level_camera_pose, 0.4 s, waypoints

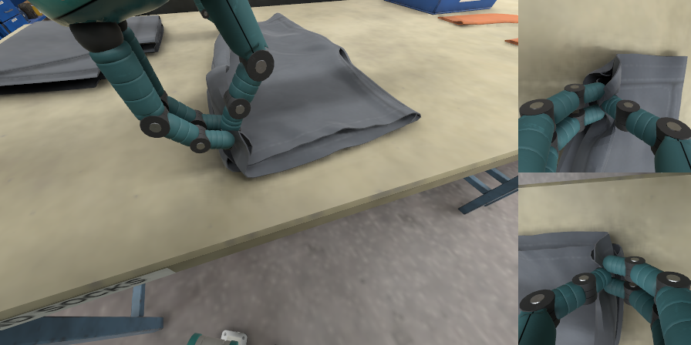R -28 103 134, 27 96 10, -90 29 -31, 0, tips 0 -3 141, 12 7 144, -12 6 144. L -74 110 547, 38 85 37, 83 -49 27, 0, tips 0 6 142, 12 -7 144, -12 -7 145. Base. Head 12 52. Camera 151, 0 79 62, 100 0 0
R493526283527596510410529469000t500500500i500500500m500500500 L481528387538585537583451527000t500500500i500500500m500500500 B500500500 E500500

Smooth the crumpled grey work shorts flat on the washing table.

R493529283528595510410530469000t500518489i500482491m500483491 L481529387539584537582450527000t500477486i500519490m500520490
